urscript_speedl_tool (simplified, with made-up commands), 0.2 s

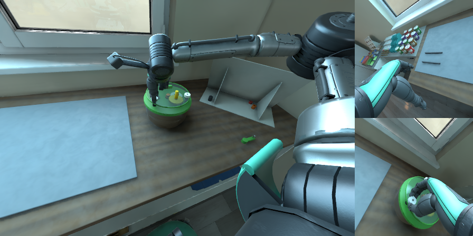R -55 293 400, -2 100 4, -13 -4 99, 17, tips 15 30 124, 24 61 125, 7 63 126, -10 43 56, -22 41 51. L -524 237 -79, 0 100 0, 90 0 -43, 96, tips 15 12 123, 21 -106 124, 4 -106 125, -13 -107 122, -28 -104 102. Base. Head -35 35. Camera 449, 8 70 71, 99 -12 0

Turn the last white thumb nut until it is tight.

right: speedl(in_tool([0.000, 0.000, 0.000, 0.00, 0.00, 0.13]), a=5)
right: rq_move(251)
right: set_thumb([0.000, 0.021, -0.008])
right: set_index([-0.002, -0.005, -0.003])
right: set_middle([0.000, -0.011, -0.006])
right: set_ring([0.000, 0.000, 0.000])
right: set_little([0.000, 0.000, 0.000])
left: speedl(in_tool([0.000, 0.000, 0.000, 0.00, 0.00, 0.00]), a=5)
left: rq_move(0)
left: set_thumb([0.000, 0.000, 0.000])
left: set_index([0.000, 0.000, 0.000])
left: set_middle([0.000, 0.000, 0.000])
left: set_ring([0.000, 0.000, 0.000])
left: set_little([0.000, 0.000, 0.000])
set_base([0.000, 0.000, 0.00])
set_head([0.00, 0.00])
